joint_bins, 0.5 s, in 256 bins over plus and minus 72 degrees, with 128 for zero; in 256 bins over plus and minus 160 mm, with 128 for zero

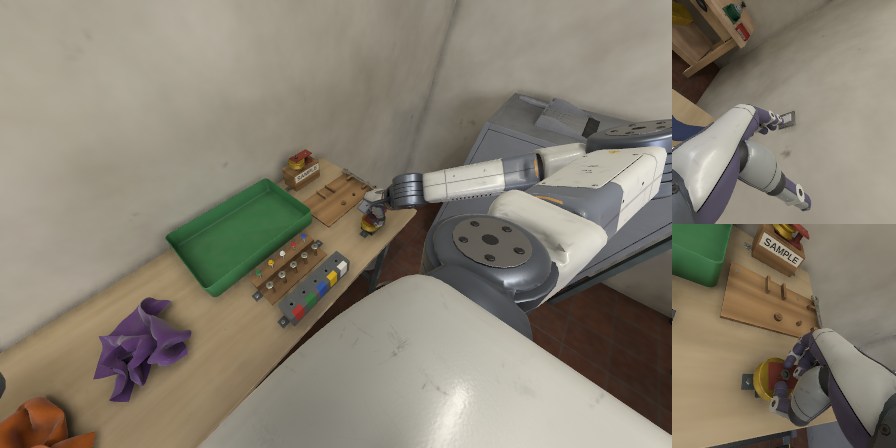R joints 78 110 -111 132 30 -47 75, 332 -472 56, -2 0 -100, 90 -43 -1, 10, tips 18 29 107, 18 65 108, 7 43 74, -10 40 66, -21 39 59. L joints 72 2 23 128 -37 -98 79, 467 480 593, 98 19 9, 16 -94 29, 96, tips 15 12 123, 21 -106 124, 4 -106 125, -13 -107 122, -28 -104 102. Torso joints 688. Base. Head -47 51. Camera 101 -56 594, 43 -47 -77, -73 -68 0

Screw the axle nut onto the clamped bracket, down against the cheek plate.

82 129 163 114 190 174 38 27 128 128 128 128 128 128 128 128 128 128 128 128 128 128 128 128 128 128 128 128 128 128 255 128 128 128 128 128 128 128 128 128 128 128 128 128 128 128 128 128 128 128 128 128
